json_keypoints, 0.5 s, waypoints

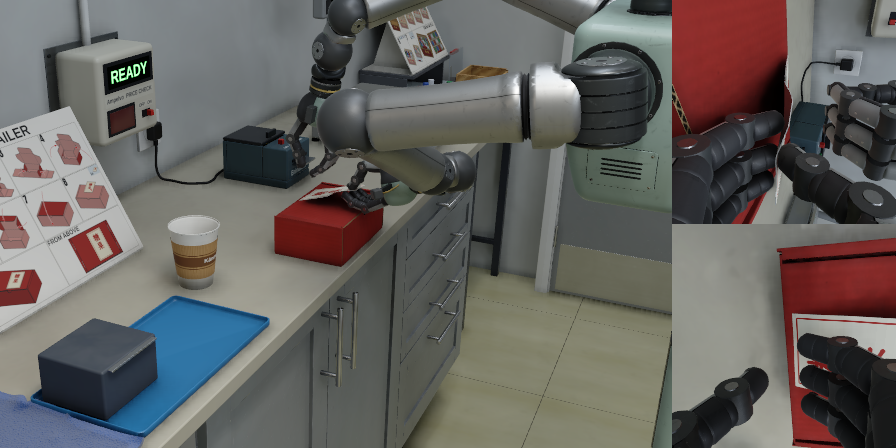R 666 -93 1047, 18 1 -98, -98 -4 -18, 20, tips 0 -20 145, 23 18 146, 0 18 146, -23 18 146. L 565 -84 1015, 92 -20 -35, 33 -10 94, 0, tips 0 4 143, 23 -9 146, 0 -9 144, -23 -13 147. Base. Camera -88 1413 1598, 39 -84 -37, -90 -43 2
{"right": {"points": [644.7, -93.6, 1164.8, 685.9, -91.9, 1050.3, 646.4, -93.4, 1043.1], "thumb": [0.0, -19.7, 145.0], "index": [23.0, 17.9, 146.4], "middle": [0.0, 18.2, 146.3], "ring": [-23.0, 18.1, 146.2]}, "left": {"points": [455.0, -60.3, 1056.5, 568.3, -85.2, 1024.3, 561.7, -83.2, 1005.5], "thumb": [0.0, 3.7, 142.9], "index": [23.0, -9.3, 146.0], "middle": [0.0, -9.2, 144.2], "ring": [-23.0, -13.2, 146.9]}, "base": [0.0, 0.0, 0.000]}

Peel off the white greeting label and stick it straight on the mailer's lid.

{"right": {"points": [645.1, -87.4, 1119.6, 686.8, -85.5, 1005.4, 647.5, -86.9, 998.0], "thumb": [0.0, -18.9, 144.6], "index": [23.0, 18.0, 146.3], "middle": [0.0, 18.3, 146.3], "ring": [-23.0, 18.2, 146.2]}, "left": {"points": [453.8, -60.7, 1051.8, 567.2, -85.6, 1019.6, 560.5, -83.5, 1000.8], "thumb": [0.0, -6.1, 137.8], "index": [23.0, -9.6, 146.1], "middle": [0.0, 3.8, 138.2], "ring": [-23.0, -17.1, 147.0]}, "base": [-0.1, -0.1, 0.000]}
